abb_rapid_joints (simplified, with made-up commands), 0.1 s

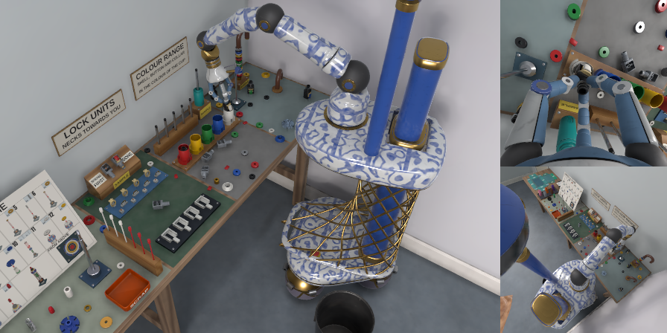R joints 3 58 -7 71 11 71 -83, 556 -48 120, -31 12 -94, 36 93 0, 14, tips 0 -16 146, 11 7 145, -14 8 146. Torso joints 584. Base. Camera -87 1408 1376, 24 -65 -72, -94 -34 0
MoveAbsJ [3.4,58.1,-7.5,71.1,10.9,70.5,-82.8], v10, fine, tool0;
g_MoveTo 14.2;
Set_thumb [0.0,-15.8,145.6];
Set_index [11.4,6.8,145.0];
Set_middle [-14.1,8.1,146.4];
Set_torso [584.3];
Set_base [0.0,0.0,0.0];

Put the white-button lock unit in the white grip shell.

MoveAbsJ [2.3,56.8,-9.0,73.6,12.2,68.2,-83.7], v100, fine, tool0;
g_MoveTo 0.0;
Set_thumb [0.0,-10.3,143.5];
Set_index [6.0,3.3,142.5];
Set_middle [-5.1,3.1,141.9];
Set_base [0.3,-0.1,0.0];
